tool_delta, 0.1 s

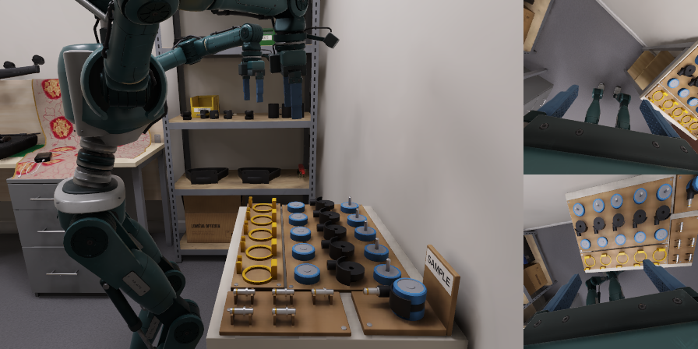R 67 75 794, 5 99 12, 6 12 -99, 110. L -32 85 1258, 0 100 0, 39 0 -92, 110. Base. Camera 387, -1 28 96, 100 2 0

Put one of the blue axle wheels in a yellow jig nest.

R505532511506500515500 L500500500 B500500500
